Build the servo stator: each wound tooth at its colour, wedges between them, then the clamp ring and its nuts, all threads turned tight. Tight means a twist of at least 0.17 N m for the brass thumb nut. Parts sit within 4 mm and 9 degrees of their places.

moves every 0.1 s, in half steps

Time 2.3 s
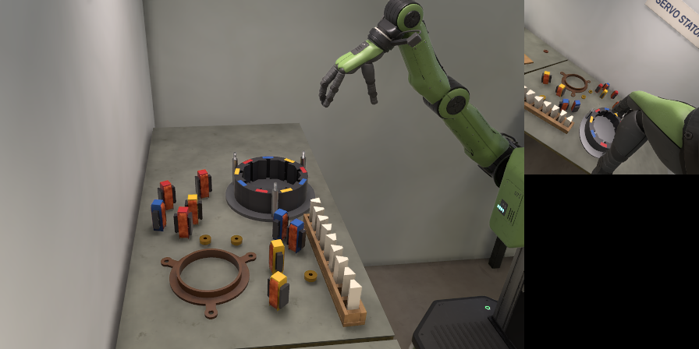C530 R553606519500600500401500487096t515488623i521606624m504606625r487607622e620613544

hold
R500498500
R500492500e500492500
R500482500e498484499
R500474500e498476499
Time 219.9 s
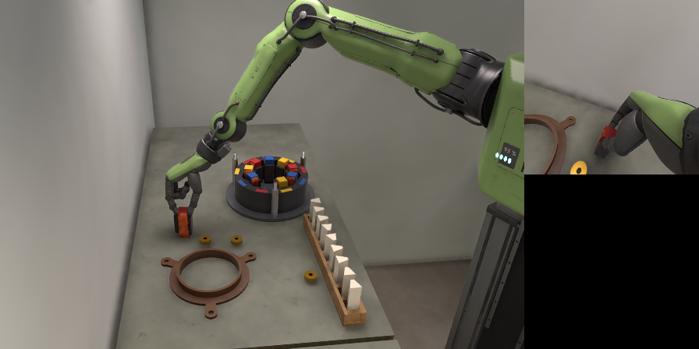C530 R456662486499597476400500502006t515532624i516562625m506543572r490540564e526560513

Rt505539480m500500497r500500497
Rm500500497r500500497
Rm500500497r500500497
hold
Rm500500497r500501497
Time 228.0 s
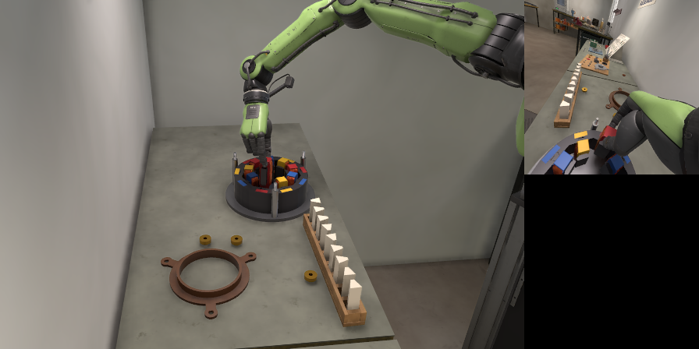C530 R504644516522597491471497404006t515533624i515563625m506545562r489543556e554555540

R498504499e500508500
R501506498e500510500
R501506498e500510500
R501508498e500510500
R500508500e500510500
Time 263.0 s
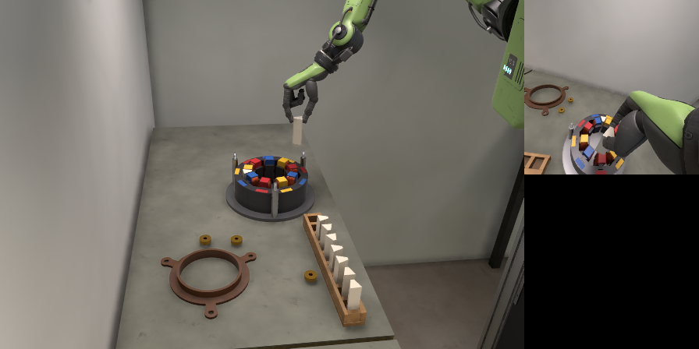C530 R524622529499597476401501511006t515532623i515562625m507545562r489543556e583516564

R500526500e500526500
R500542500e497538497
R498550499e493544495
R498554499e491544495
R499550497e497544497
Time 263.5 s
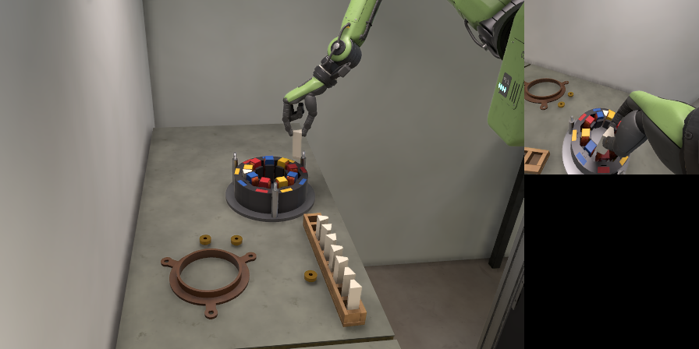C530 R524631529499597476401502511006t515532623i515562625m507545562r489543556e582526564

R499538497e505544504
R499520497e507526505
R500504500e502508501
hold
hold
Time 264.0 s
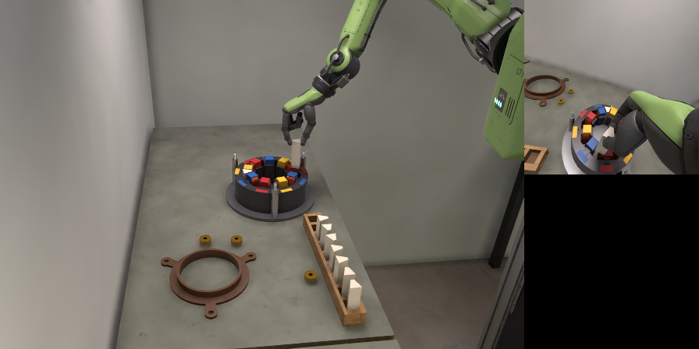C530 R524638529499597476401501511006t515532623i515562625m507545562r489543556e583531564

hold
R502504501500504500500
R502506501500506500500
R502504501
hold
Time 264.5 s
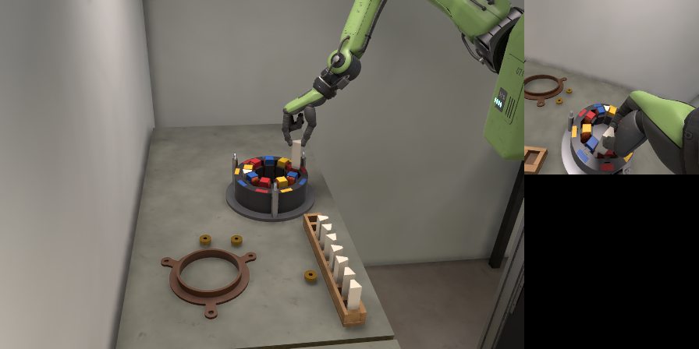C530 R524638529498597476401501514006t515532623i515562625m507545562r489543556e582532564

hold
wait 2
R501502498
R501504498
R500506500
R500506500e500508500
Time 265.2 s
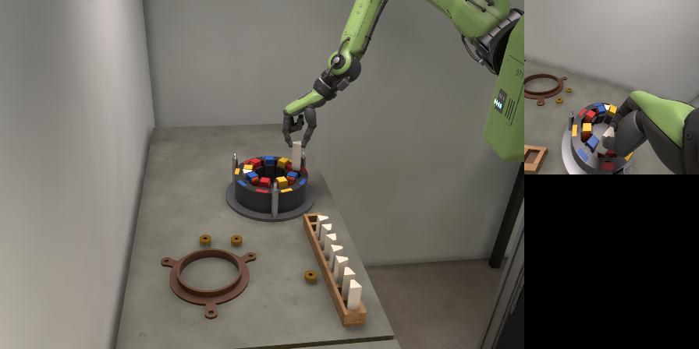C530 R524639530498597476401502514006t515532623i515562625m507545562r489543556e582532564

R500508500e500508500
R498508499e500510500
R498508499e500510500
R501508498e500510500
R501510498e500510500
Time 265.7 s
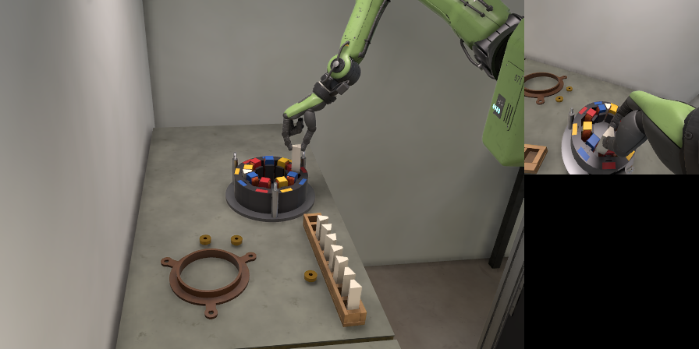C530 R524642529498597476401501514006t515532623i515562625m507545562r489543556e582535564

R500510500e500510500
R500508500e500510500
R500508500e500508500
R500508500e500508500
R500506500e500506500
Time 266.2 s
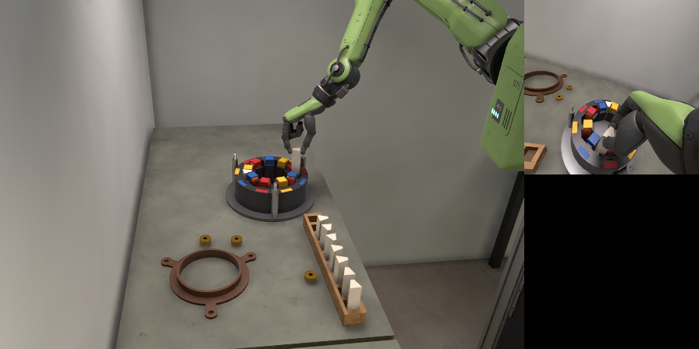C530 R524644530498597476401501514006t515532623i515562625m507545562r489543556e582537564

R501504498e500504500
hold
hold
R500500500
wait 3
R500506500e500508500
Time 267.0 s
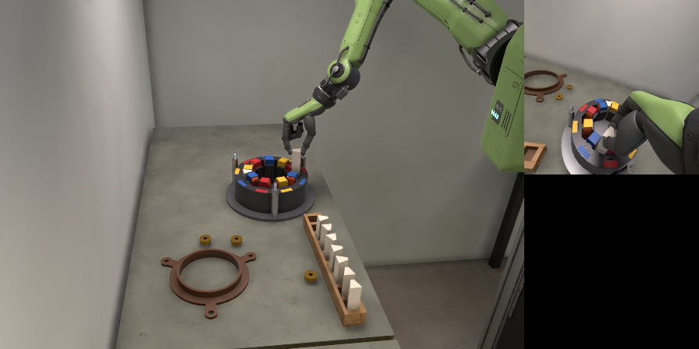C530 R524645529498597476401501514006t515532623i515562625m507545562r489543556e582538564

R500520500e500522500
R500538500e496534499
R498550499e493542495
R498552499e491544495
R499548497e497544497
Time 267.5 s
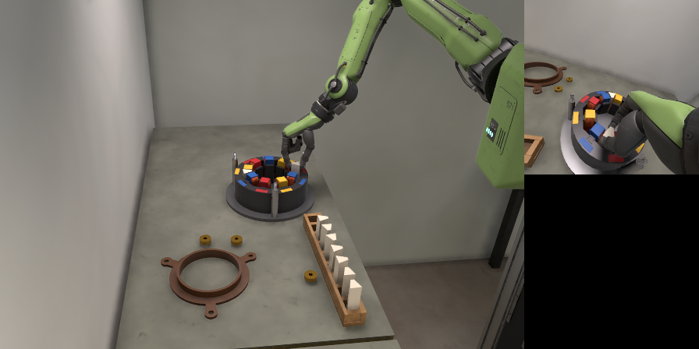C530 R524656530499597476401502514006t515532623i515562625m507545562r489543556e582547564

R499536497e506540502
R501518498
hold
hold
hold
hold
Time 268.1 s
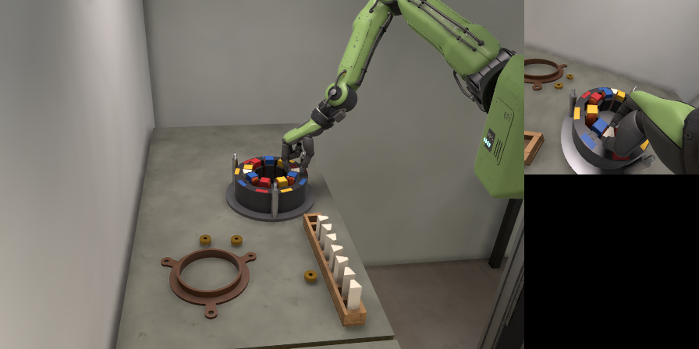C530 R524659529498597476401501514006t515532623i516562625m507545562r489543556e582552564

Rt502523491i504475490
Rt500504499i500495499
Rt500499500i499501500
Rt500497500i495502500
R501500498500500500500t500497500i499503500
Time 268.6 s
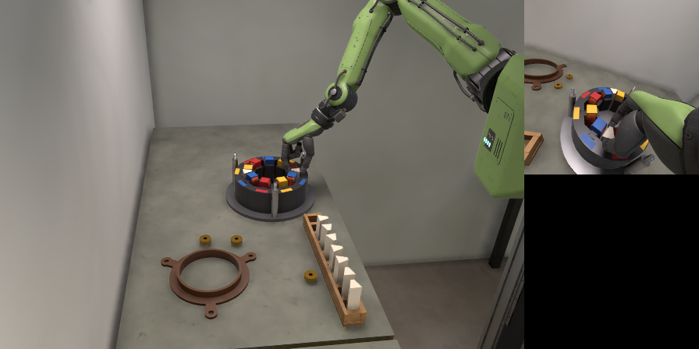C530 R524659529498597476401501514010t515530624i517564626m507545562r489543556e582552564

Rt500494500i498505500m500499502r500499502
Ri498506499m500499506r500499505
Rt500497500i498503499r501497507
Rm500500506r501498507
Ri500499500m499500506
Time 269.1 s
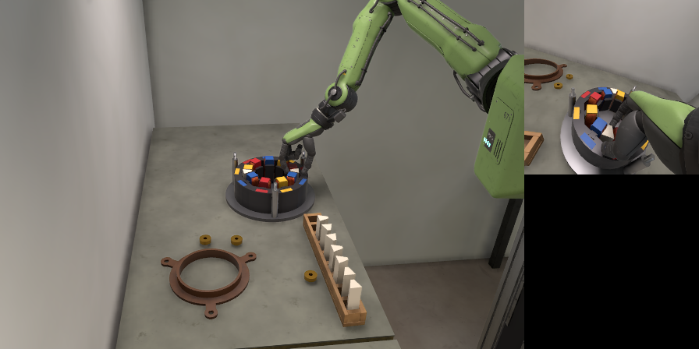C530 R524659530498597476401501514017t515525624i515570625m507544568r490540562e582552564

Rm500500502r500500503
Rt500500501m500500502r500500502
Rm500500502
R499496497
R499486497e498486499
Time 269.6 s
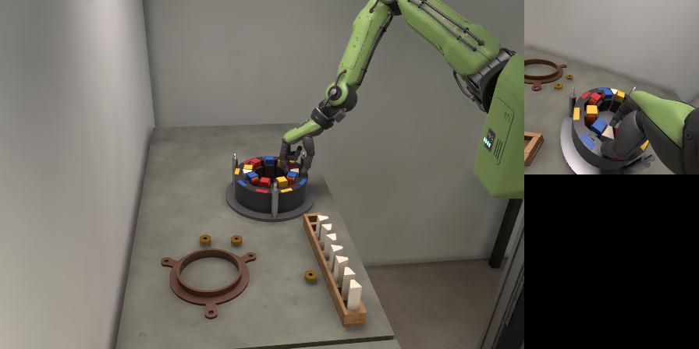C530 R524659529498597476401501514017t515524625i515569625m506543573r490540566e582552564

R500468500m500500502e502470501
R502454501m500500501e505458504
R502448501e507456505
R502452501e503456503
R502462501e496460499
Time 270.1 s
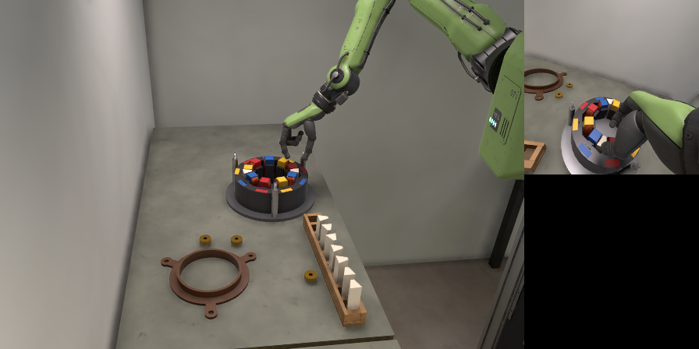C530 R524647529498597476401501514017t515524625i515569625m506543574r490540566e583542564

R500480500e497476497
hold
hold
hold
hold
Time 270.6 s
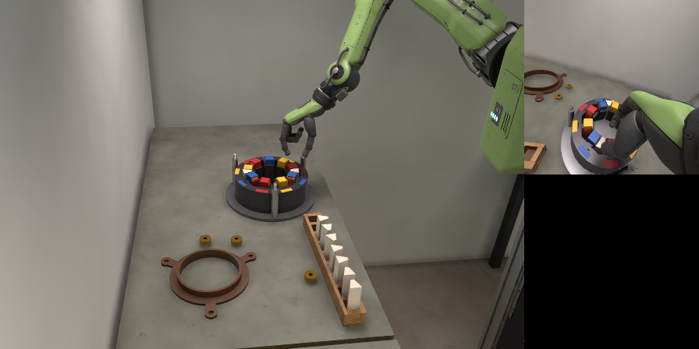C530 R524646530498597476401501514017t515524625i515569625m506543574r490540566e582539564

B499500502
B496500511
B490500527
R501498498 B483499544
B478499557
